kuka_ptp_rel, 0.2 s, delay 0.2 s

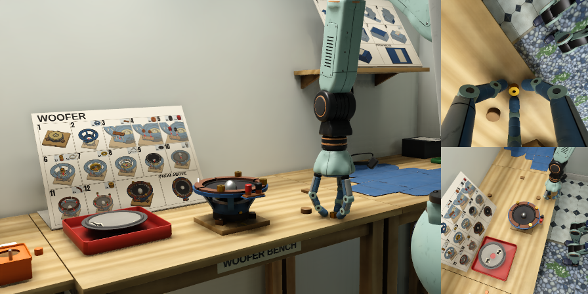R joints 10 34 127 7 11 -127, 349 -70 16, 0 0 -100, -34 94 0, 27, tips 0 -22 146, 18 11 146, -19 11 146. Torso joints 280. Base. Camera -349 746 321, 81 -57 -14, -58 -82 -3

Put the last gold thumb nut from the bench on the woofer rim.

GRIP(18.4)
SET_thumb({thumb_x 0.0, thumb_y 4.4, thumb_z -0.1})
SET_index({index_x -4.3, index_y -1.5, index_z 0.1})
SET_middle({middle_x 4.1, middle_y -2.0, middle_z 0.0})
